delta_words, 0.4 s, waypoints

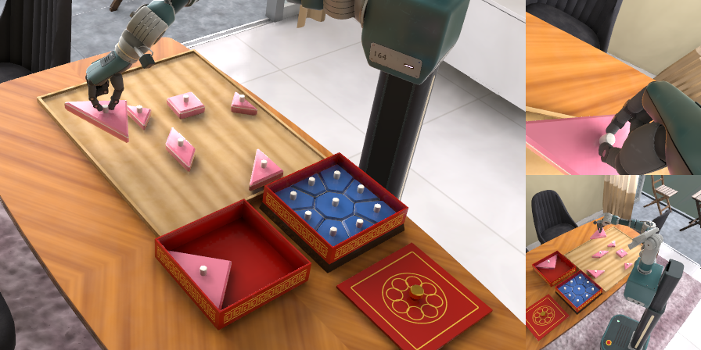R -279 1039 1437, 0 100 0, -96 0 -29, 3, tips 15 34 124, 16 60 125, 7 45 63, -10 43 56, -22 41 51. Base. Camera 1909, 6 65 76, 100 -9 0

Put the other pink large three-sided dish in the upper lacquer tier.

R right 97 near 120 ccw 20 close 3t500506498i501494498m500500500r500500500l501500500 B500500500
